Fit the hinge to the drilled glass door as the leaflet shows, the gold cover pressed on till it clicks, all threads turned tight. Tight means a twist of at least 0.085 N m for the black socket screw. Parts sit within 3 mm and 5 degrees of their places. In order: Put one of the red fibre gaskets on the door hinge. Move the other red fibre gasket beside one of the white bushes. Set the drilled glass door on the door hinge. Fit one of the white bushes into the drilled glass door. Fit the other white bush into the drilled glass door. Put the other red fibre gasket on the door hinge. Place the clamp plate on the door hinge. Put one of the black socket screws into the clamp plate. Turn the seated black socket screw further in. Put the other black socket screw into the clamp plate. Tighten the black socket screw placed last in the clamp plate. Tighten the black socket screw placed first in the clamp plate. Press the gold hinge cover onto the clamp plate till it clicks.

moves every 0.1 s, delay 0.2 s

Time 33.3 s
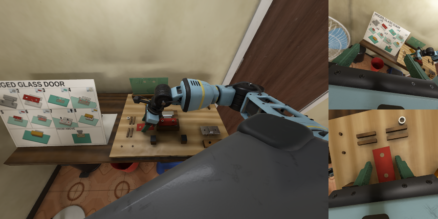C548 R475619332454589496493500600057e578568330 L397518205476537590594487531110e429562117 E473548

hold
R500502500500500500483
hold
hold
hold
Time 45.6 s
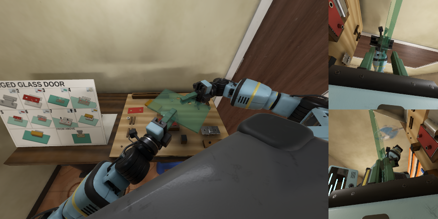C548 R520580338410501457500600501008e621566305 L510579320556499583500400499040e419609237 E473548

hold
hold
hold
hold
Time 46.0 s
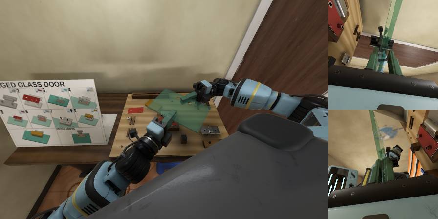C548 R520580338410501457500600501008e621566305 L510579320556499583500400499016e419609237 E473548

hold
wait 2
R500499500500500500524
hold
hold
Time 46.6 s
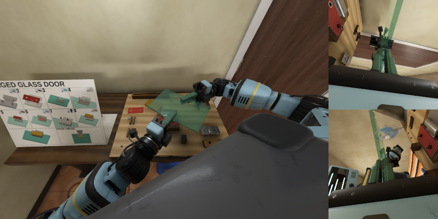C548 R520580338410500457500600500008e621566305 L510579320556499583500400499008e420609237 E473548

hold
hold
hold
hold
hold
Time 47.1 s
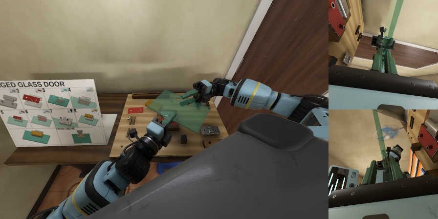C548 R520580338410500457500600500032e621566305 L510580320556501583501400501008e419609237 E473548

R510500504
R521499510
R530494515
R531489516501501499540 L500499499
R514489507507503493540 L500502498502497499500
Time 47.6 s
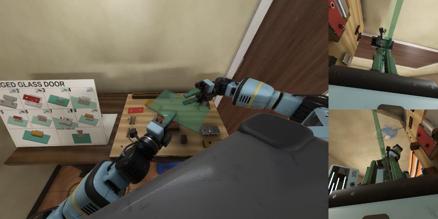C548 R525580340410500457500600500032e622565305 L510579320556501583500400501008e419609237 E473548

R494492497512504486540 L499506497502493499500
R484498492515506482540 L498511494501488499500
R482505492517507480540 L497514492501485499500
R483509492517507480530 L498516492501484499500
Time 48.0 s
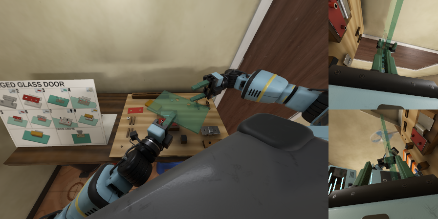C548 R531576343409514461511599509066e626557303 L510581320552500586500400500008e423612234 E473548

R484510493517506481500 L498516492501484500500
R485510493517506481500 L497517491501483500500
R485509493517507481500 L497518491501483499500
R485509494518507481500 L497520490501484499500
